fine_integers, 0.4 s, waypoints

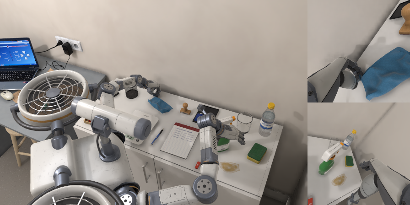R 531 9 232, 0 0 -100, 100 0 0, 96, tips 15 -12 123, 21 106 124, 4 106 125, -13 107 122, -28 104 102. L 374 642 13, 2 3 -100, -94 -35 -3, 0, tips 17 -50 119, 23 -54 123, 6 -52 122, -10 -40 59, -21 -40 53. Camera 95 -703 1303, 14 70 -70, 95 -29 -10
53113,851,23234,22204,22222,11,9600,1492,-1201,12307,2112,10563,12425,394,10631,12533,-1256,10666,12163,-2816,10434,10224,37369,64197,1258,-25541,17697,52,0,1653,-5016,11861,2285,-5448,12339,592,-5224,12173,-952,-3986,5862,-2111,-4000,5315

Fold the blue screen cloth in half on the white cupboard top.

53127,864,23230,22208,22220,15,9600,1492,-1200,12307,2112,10562,12425,393,10631,12533,-1256,10666,12164,-2816,10434,10224,37665,64304,1866,-25552,17742,87,1792,1512,-3012,12457,2369,-6391,12536,588,-6419,12568,-949,-3981,6366,-2120,-3900,5814
